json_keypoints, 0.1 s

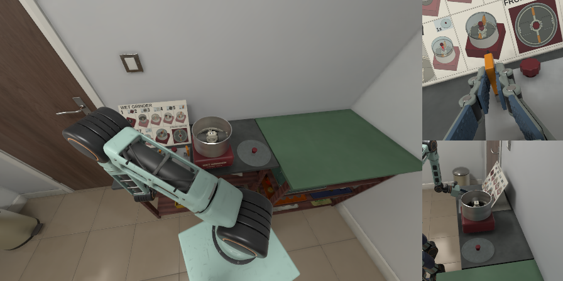R 552 166 63, 90 -31 -31, -32 -95 1, 11. Base. Camera -8 103 713, 61 -28 -75, -41 -91 0
{"arm": {"points": [444.4, 202.9, 100.1, 557.2, 180.3, 62.5, 547.3, 151.4, 62.8]}, "base": [0.0, 0.0, 0.000]}

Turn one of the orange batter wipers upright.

{"arm": {"points": [444.5, 202.9, 100.3, 561.9, 194.2, 62.6, 542.7, 137.6, 63.2]}, "base": [0.0, -0.1, 0.000]}
